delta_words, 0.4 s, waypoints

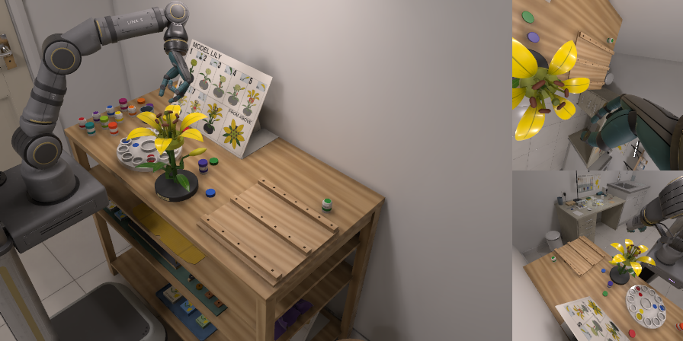R -241 659 1108, -59 59 -55, 81 43 -40, 5, tips 18 25 105, 18 56 105, 5 28 64. Base. Camera 1022, 0 64 77, 100 0 0

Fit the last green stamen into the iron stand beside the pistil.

R left 30 up 13 near 29 tipaway 0 open 1t501500500i500500500m500500500
